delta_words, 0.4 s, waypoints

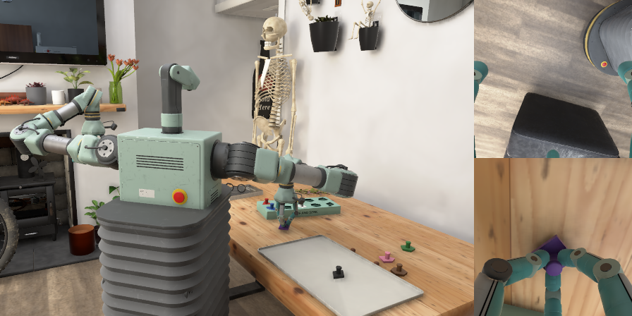R 205 572 1457, 0 100 0, -100 0 -9, 12, tips 0 -13 147, 13 7 148, -13 7 148. L -573 322 1509, 0 100 0, 97 0 -25, 142, tips 0 82 147, 71 -41 147, -71 -41 147. Base. Camera 609, 0 21 98, 100 -2 0

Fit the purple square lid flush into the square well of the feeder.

R right 9 up 58 away 52 ccw 4 open 15t500528479i465480468m536479467 L right 0 B500500500
